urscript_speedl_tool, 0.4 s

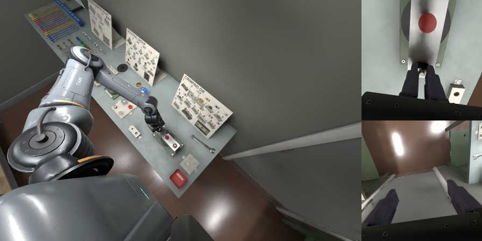R 495 320 -273, 0 100 0, -71 0 71, 94. L -153 811 251, 0 100 0, -76 0 -65, 16. Base. Head 45 69. Camera 931, 0 93 36, 100 0 0

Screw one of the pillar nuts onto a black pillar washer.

speedl(in_tool([0.000, 0.000, 0.000, 0.00, 0.00, 0.00]), a=5) # right
rq_move(0) # right
speedl(in_tool([0.000, 0.000, 0.000, 0.00, 0.01, 0.75]), a=5) # left
rq_move(219) # left
set_base([0.000, 0.000, 0.000])
set_head([0.00, 0.00])
